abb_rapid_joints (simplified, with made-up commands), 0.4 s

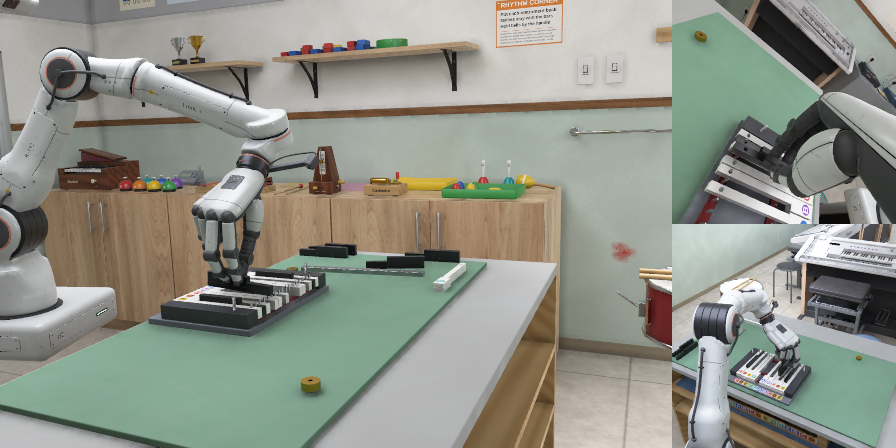R joints -5 23 90 -67 106 88, 588 -83 100, -6 -1 -100, -32 -95 3, 6, tips 21 52 177, 33 79 179, 9 81 177, -14 60 80, -31 60 72. Torso joints 385. Base. Camera 999 -1211 387, -19 97 -17, 98 18 -4
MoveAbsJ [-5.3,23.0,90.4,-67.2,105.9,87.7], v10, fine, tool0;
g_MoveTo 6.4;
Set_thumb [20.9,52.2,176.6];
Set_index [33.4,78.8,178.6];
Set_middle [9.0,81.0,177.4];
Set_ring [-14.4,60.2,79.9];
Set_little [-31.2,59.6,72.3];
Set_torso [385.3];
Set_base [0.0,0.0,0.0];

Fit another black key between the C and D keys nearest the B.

MoveAbsJ [-5.1,22.6,91.5,-66.0,103.9,89.3], v20, fine, tool0;
g_MoveTo 0.0;
Set_thumb [23.3,73.3,169.3];
Set_index [31.3,66.9,174.3];
Set_middle [8.3,72.0,173.2];
Set_ring [-14.7,60.6,79.8];
Set_little [-30.6,58.9,72.9];
